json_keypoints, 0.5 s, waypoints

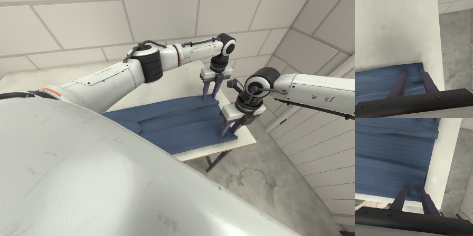R 457 -16 21, 0 0 -100, 71 -71 0, 43. L 621 137 17, 0 0 -100, 71 -71 0, 44. Base. Head 32 54. Camera 131 38 472, 50 30 -81, 52 -85 0
{"right": {"points": [456.6, -15.7, 140.5, 434.6, 6.7, 20.4, 479.5, -38.1, 20.6]}, "left": {"points": [620.3, 136.9, 137.2, 643.1, 114.6, 17.2, 598.0, 159.6, 17.2]}, "base": [0.0, 0.0, 0.000], "head": [0.550, 0.950]}

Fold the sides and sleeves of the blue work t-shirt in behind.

{"right": {"points": [456.8, -15.3, 135.5, 434.7, 7.0, 15.4, 479.6, -37.7, 15.6]}, "left": {"points": [620.4, 137.1, 133.1, 643.1, 114.6, 13.1, 598.0, 159.7, 13.1]}, "head": [0.549, 0.950]}
